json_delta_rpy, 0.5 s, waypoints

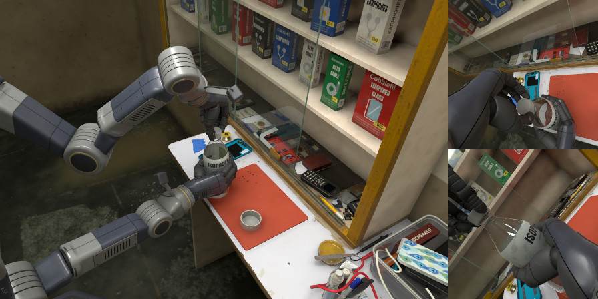R 591 30 102, 64 77 7, 76 -64 9, 32, tips 16 25 122, 20 75 124, 5 69 122, -12 71 120, -28 79 108. L 574 6 206, 0 0 -100, -82 -58 0, 22, tips 15 -28 124, 22 -65 126, 4 -66 125, -13 -59 122, -28 -61 109. Camera 263 -586 699, 38 67 -63, 87 -49 0

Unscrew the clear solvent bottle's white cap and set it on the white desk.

{"right": {"position": {"x": 2.5, "y": -3.7, "z": 0.0}, "rotation": {"roll": 0.4, "pitch": 0.4, "yaw": -8.5}, "grip": 0.18, "thumb": {"thumb_x": 0.2, "thumb_y": 36.0, "thumb_z": -12.9}, "index": {"index_x": 0.5, "index_y": -20.9, "index_z": -3.7}, "middle": {"middle_x": 0.4, "middle_y": -9.0, "middle_z": -4.2}, "ring": {"ring_x": -0.2, "ring_y": -4.1, "ring_z": -0.9}, "little": {"little_x": 1.7, "little_y": -4.8, "little_z": 0.4}}, "left": {"position": {"x": 1.0, "y": 1.8, "z": 0.0}, "rotation": {"roll": 0.0, "pitch": 0.2, "yaw": 39.5}, "grip": 0.08, "thumb": {"thumb_x": 3.0, "thumb_y": -22.7, "thumb_z": -7.1}, "index": {"index_x": -1.4, "index_y": 13.6, "index_z": -4.3}, "middle": {"middle_x": 0.3, "middle_y": 6.2, "middle_z": -2.2}, "ring": {"ring_x": 0.0, "ring_y": -0.8, "ring_z": 0.0}, "little": {"little_x": 0.1, "little_y": 0.0, "little_z": 0.0}}}
